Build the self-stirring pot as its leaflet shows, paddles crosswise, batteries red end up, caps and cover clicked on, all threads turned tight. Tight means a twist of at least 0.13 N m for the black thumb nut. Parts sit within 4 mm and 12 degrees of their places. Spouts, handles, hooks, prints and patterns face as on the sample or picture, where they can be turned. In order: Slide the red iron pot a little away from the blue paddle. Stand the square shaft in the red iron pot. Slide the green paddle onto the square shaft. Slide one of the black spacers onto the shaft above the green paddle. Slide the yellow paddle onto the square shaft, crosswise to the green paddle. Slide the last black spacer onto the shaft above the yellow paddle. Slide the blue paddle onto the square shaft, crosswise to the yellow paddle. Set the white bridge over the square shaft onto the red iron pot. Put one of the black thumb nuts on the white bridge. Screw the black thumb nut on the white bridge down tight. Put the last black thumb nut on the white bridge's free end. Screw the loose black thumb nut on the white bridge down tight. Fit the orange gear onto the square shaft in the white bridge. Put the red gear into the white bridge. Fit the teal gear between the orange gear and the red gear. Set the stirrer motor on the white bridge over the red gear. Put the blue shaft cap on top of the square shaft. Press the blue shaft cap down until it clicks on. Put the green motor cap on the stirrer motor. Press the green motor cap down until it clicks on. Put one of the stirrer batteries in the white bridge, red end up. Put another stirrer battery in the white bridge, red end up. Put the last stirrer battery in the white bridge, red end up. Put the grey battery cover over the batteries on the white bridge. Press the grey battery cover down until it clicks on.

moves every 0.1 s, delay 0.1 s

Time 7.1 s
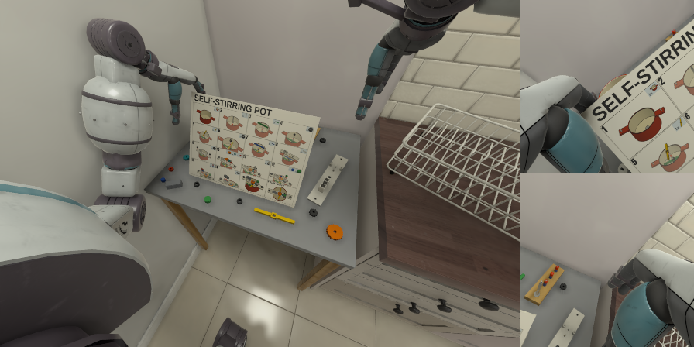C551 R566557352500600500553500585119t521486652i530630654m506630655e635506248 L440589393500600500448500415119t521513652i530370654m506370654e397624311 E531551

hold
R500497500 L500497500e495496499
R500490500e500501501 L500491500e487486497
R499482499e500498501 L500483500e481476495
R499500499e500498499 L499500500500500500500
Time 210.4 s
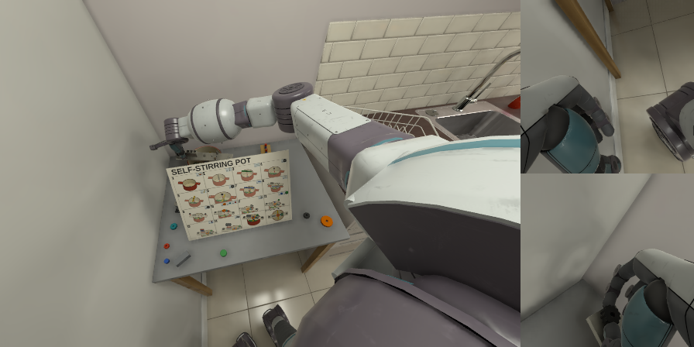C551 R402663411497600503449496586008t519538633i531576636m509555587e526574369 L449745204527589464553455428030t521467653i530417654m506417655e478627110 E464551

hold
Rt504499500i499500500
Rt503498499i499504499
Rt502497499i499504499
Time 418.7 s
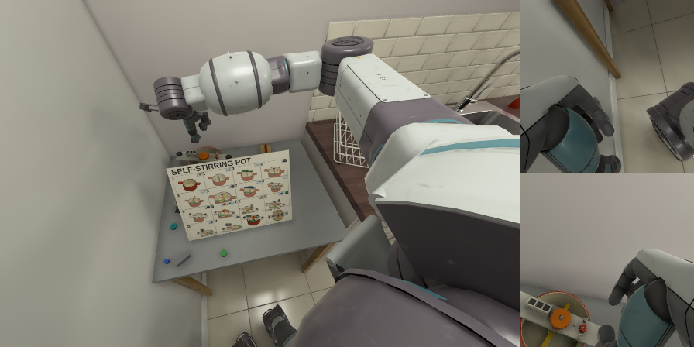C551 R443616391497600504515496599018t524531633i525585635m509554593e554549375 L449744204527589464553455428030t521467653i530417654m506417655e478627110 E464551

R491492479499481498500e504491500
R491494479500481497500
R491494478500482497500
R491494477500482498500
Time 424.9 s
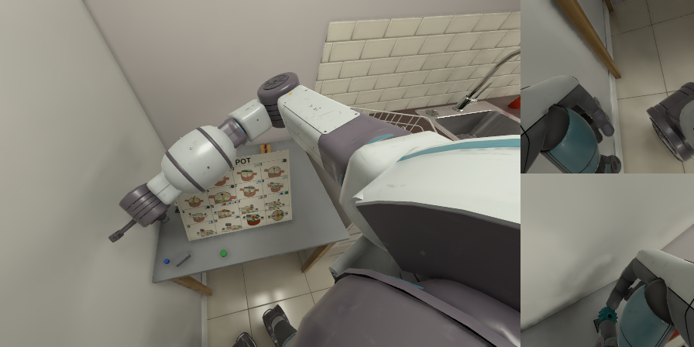C551 R411650327504600509434496575008t524537633i526576636m509554580e517566368 L449744204527589464553455428030t521467653i530417654m506417655e478627110 E464551

R500443502500497500500e507465507
R503446505500496500500e511466507
R507449516500496500500e522467508
R513455527500496499500e533470508
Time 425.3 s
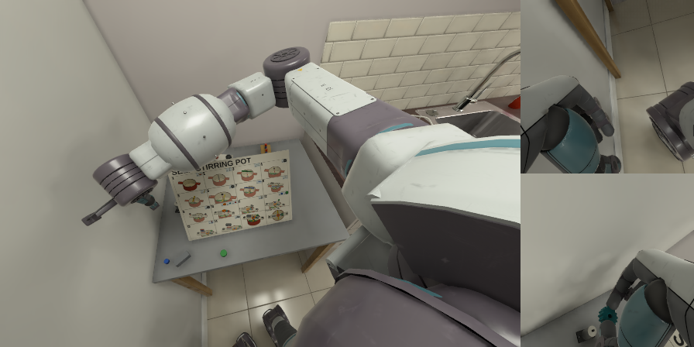C551 R411627328503600509431496572009t524537633i526576636m509556579e520552371 L449744204527589464553455428030t521467653i530417654m506417655e478627110 E464551

R519465538500496499500e544476508
R523475544499496500500e551482507
R525486548499496500500e554489505
R525489550500496500500e554492502
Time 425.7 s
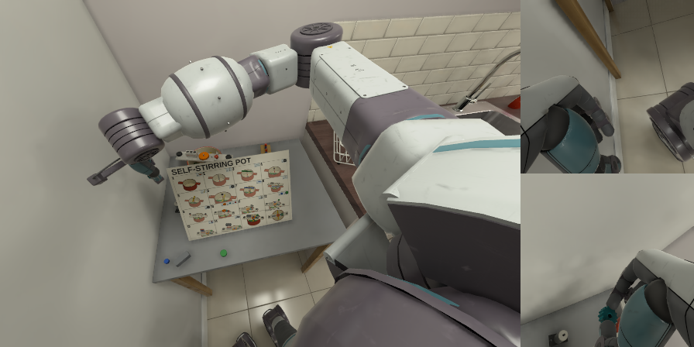C551 R418612342504600509426497568009t524537633i526576636m509556579e537542375 L449744204527589464553455428030t521467653i530417654m506417655e478627110 E464551

R525491551500496500500e552494499
R525493551500496500500e549496497
R525494550500496500500e546497496
R525493550500495501500e543496495
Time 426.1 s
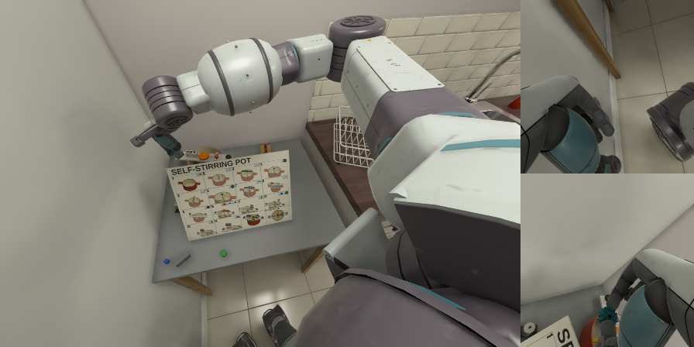C551 R429608363503600509422497563009t524537633i526576636m509556579e558539374 L449745204527589464553455428030t521467653i530417654m506417655e478627110 E464551

R525495551500496501500e539497494
R525498550500496500500e534499493
R522505549500496500500e527503493
R517519546500496500500e519508495
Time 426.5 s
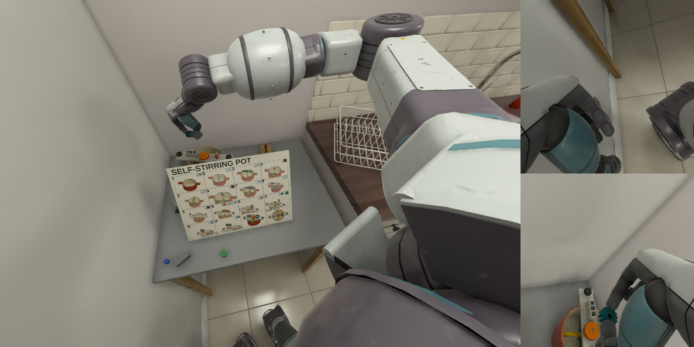C551 R439606383502600509418497558009t524537633i526576636m509556579e574538372 L449744204527589464553455428030t521467653i530417654m506417655e478627110 E464551

R511537537500497500500e508515499
R504546529501497500500e500518501
R499553520501497500500e493521502
R495553514501497501500e489522502
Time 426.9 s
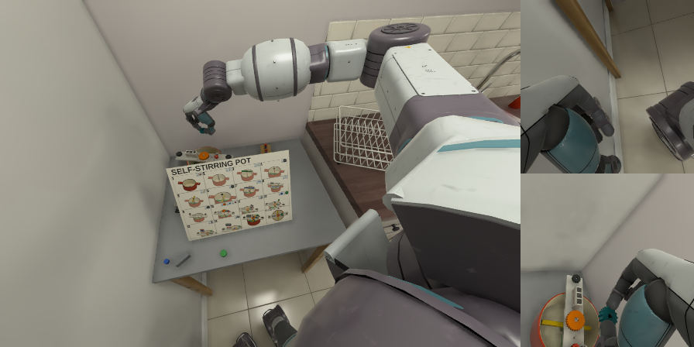C551 R445619399503600509416498553009t524537633i526576636m509556579e579543371 L449744204527589463553455428030t521467653i530417654m506417655e478627110 E464551

R494554510500498501500e487524502
R493555508500498500500e484525501
R493551508e484524501
R493545507e485522500
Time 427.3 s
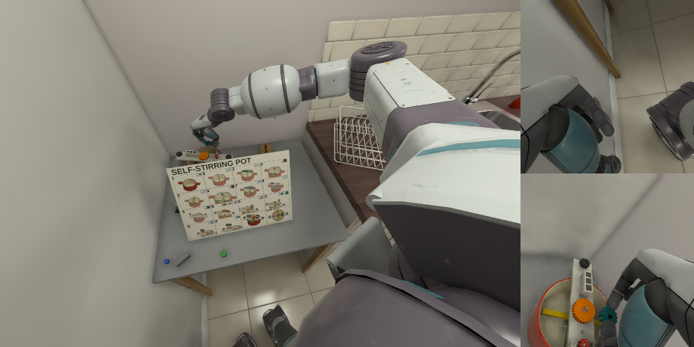C551 R443641405502600509414498550009t524537633i526576636m509556579e573552372 L449744204527589463553455428030t521467653i530417654m506417655e478627110 E464551

R496537505e489519500
R496523503e493512500
R499511501e497506500
R500505499e500503500
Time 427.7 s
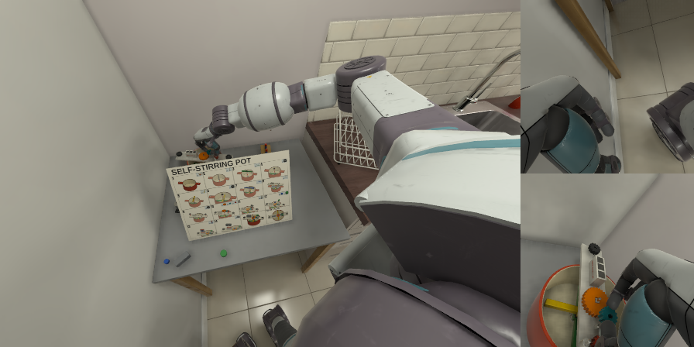C551 R441656407502600509413497550009t524537633i526576636m509556579e568559372 L449744204527589464553455428030t521467653i530417654m506417655e478627110 E464551

Re501500499
hold
Rt501507498
hold
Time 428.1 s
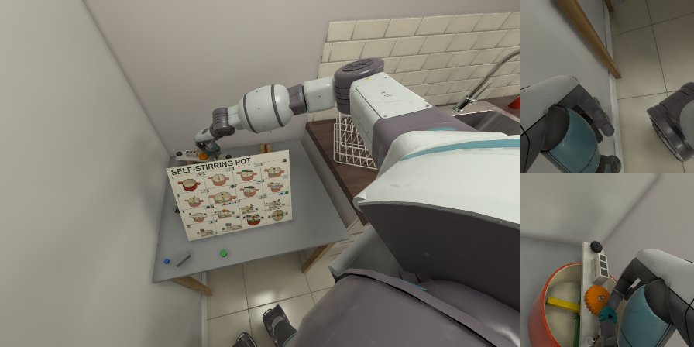C551 R441657407502600510413497550009t524537633i526576636m509556579e568560372 L449744204527589464553455428030t521467653i530417654m506417655e478627110 E464551

R501503500
R502504501
R503505501
R502505500
